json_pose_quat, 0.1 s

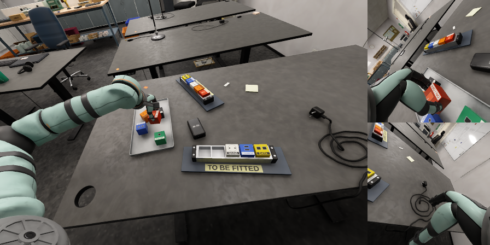R 515 -257 179, 0 0 -100, 100 0 0, 81, tips 13 -10 103, 18 89 104, 3 90 105. L 547 375 106, 0 0 -100, -94 -35 0, 36, tips 13 -13 105, 18 -61 105, 3 -61 106. Base. Camera 231 40 500, 57 37 -73, 42 -90 -13
{"right": {"position": [0.515, -0.257, 0.179], "rotation": [0.000, -0.707, -0.707, 0.002], "gripper": 0.081, "thumb": [0.013, -0.010, 0.103], "index": [0.018, 0.089, 0.104], "middle": [0.003, 0.090, 0.105]}, "left": {"position": [0.547, 0.375, 0.106], "rotation": [0.001, 0.822, -0.569, 0.000], "gripper": 0.036, "thumb": [0.013, -0.013, 0.105], "index": [0.018, -0.061, 0.105], "middle": [0.003, -0.061, 0.106]}, "base": [0.000, 0.000, 0.000]}

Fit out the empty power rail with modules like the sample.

{"right": {"position": [0.516, -0.257, 0.179]}, "left": {"position": [0.539, 0.344, 0.119], "rotation": [0.001, 0.756, -0.655, 0.000], "gripper": 0.021, "thumb": [0.016, -0.043, 0.096], "index": [0.017, -0.041, 0.099], "middle": [0.004, -0.049, 0.102]}}
